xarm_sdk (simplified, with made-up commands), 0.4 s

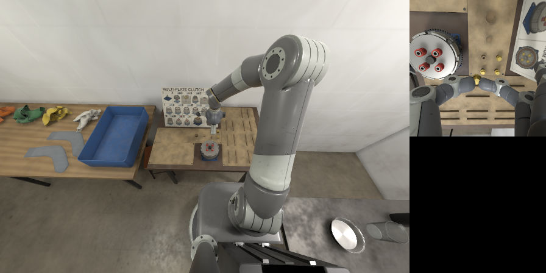R 547 120 152, 2 0 -100, 100 -3 2, 5, tips 0 -16 158, 30 104 172, 0 12 160, -30 107 170. Camera 10 159 874, 55 1 -84, 3 -100 0
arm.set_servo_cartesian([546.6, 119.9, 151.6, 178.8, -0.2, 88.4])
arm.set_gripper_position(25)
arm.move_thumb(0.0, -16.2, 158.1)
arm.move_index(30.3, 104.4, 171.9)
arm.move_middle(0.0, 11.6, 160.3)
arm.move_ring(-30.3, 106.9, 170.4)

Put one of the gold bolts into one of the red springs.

arm.set_servo_cartesian([507.2, 119.8, 151.9, 178.6, 0.0, 139.2])
arm.set_gripper_position(0)
arm.move_thumb(0.0, -12.4, 156.1)
arm.move_index(30.3, 103.2, 172.5)
arm.move_middle(0.0, 6.0, 157.3)
arm.move_ring(-30.3, 103.9, 172.4)
